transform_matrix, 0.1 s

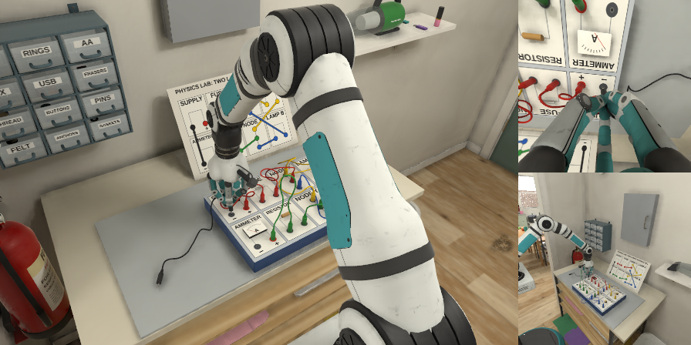R 634 -69 119, 0 0 -100, 72 69 0, 3, tips 0 -7 146, 12 -4 149, 7 8 148, -6 8 147, -12 -4 148. Base. Camera -35 255 811, 66 -41 -63, -52 -85 1
matrix: -0.689 0.725 -0.001 0.634 0.725 0.689 0.003 -0.069 0.003 0.001 -1.000 0.119; gripper: 0.003; thumb: 0.000 -0.007 0.146; index: 0.012 -0.004 0.149; middle: 0.007 0.008 0.148; ring: -0.006 0.008 0.147; little: -0.012 -0.004 0.148
base: 0.000 0.000 0.000

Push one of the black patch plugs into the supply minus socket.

matrix: -0.689 0.725 -0.001 0.635 0.725 0.689 0.003 -0.069 0.003 0.001 -1.000 0.115; gripper: 0.000; thumb: 0.000 -0.006 0.146; index: 0.006 -0.001 0.145; middle: 0.004 0.004 0.145; ring: -0.004 0.005 0.146; little: -0.006 -0.002 0.145
